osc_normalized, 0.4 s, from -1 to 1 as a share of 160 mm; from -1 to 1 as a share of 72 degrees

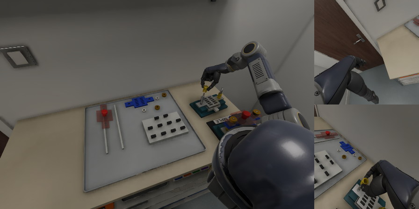R 440 -577 169, -3 27 -96, 99 11 0, 7, tips 15 32 124, 15 61 125, 6 45 63, -10 43 55, -22 42 51. L 368 450 346, 0 0 -100, -100 0 0, 96, tips 15 12 123, 21 -106 124, 4 -106 125, -13 -107 122, -28 -104 102. Base. Head -34 44. Camera 100 -47 607, 59 -41 -70, -57 -83 0

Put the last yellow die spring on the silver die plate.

[0.007, -0.020, -0.025, 0.002, -0.001, -0.006, 1.00, 0.000, 0.000, 0.000, 0.000, 0.000, 0.000, 0.000, 0.000, 0.000, 0.000, 0.000, 0.000, 0.000, 0.000, 0.000, 0.000, 0.000, 0.000, 0.000, 0.000, 0.000, -1.00, 0.000, 0.000, 0.000, 0.000, 0.000, 0.000, 0.000, 0.000, 0.000, 0.000, 0.000, 0.000, 0.000, 0.000, 0.000, 0.000, 0.000, 0.000, 0.000, 0.000]
